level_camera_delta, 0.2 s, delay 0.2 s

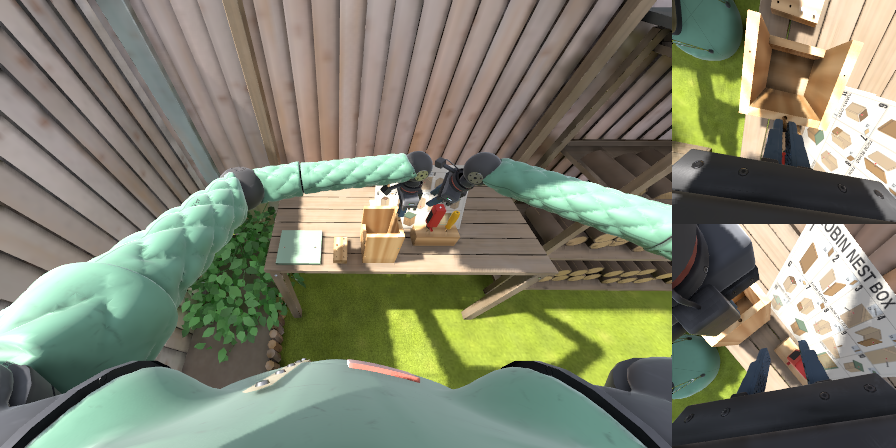R 342 579 562, -24 90 36, 46 -22 86, 40. L 237 630 538, 0 100 0, 0 0 100, 6. Base. Head 0 52. Camera 1643, 0 79 61, 100 0 0

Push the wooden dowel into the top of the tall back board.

R500500500500500500500 L503511503500500500494 B500500500
